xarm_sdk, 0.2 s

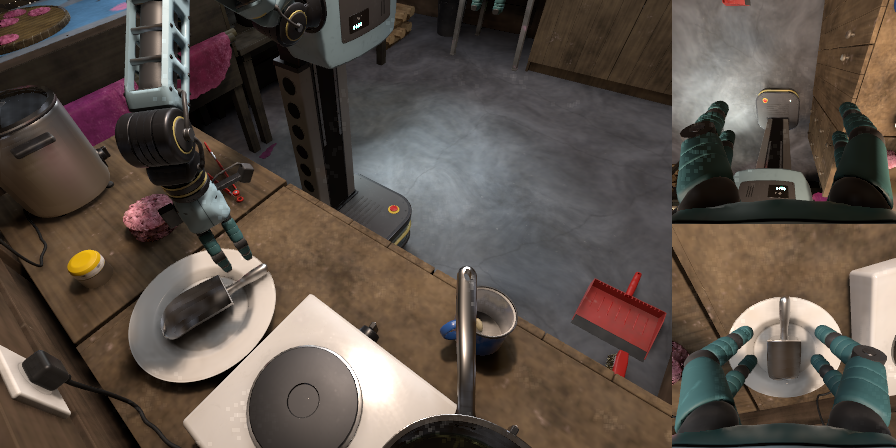R 311 -635 145, 2 7 -100, 97 -25 0, 63, tips 19 -40 131, 19 40 131, -19 39 131, -19 -40 131. L 465 -59 377, 0 0 -100, 0 -100 0, 112, tips 19 66 131, 19 -66 131, -19 -66 131, -19 66 131. Camera 729 -767 609, -48 45 -75, 75 66 -9
right.set_servo_cartesian([311.0, -634.5, 144.5, -180.0, -4.0, 75.3])
right.set_gripper_position(483)
right.move_thumb(18.5, -39.6, 131.0)
right.move_index(18.6, 40.0, 131.1)
right.move_middle(-18.6, 39.4, 130.9)
right.move_ring(-18.6, -39.8, 131.1)
left.set_servo_cartesian([464.9, -59.3, 376.8, -179.9, 0.1, 0.0])
left.set_gripper_position(850)
left.move_thumb(18.6, 66.1, 131.0)
left.move_index(18.6, -66.1, 131.0)
left.move_middle(-18.6, -66.1, 131.0)
left.move_ring(-18.6, 66.1, 131.0)

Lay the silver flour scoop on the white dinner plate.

finish()
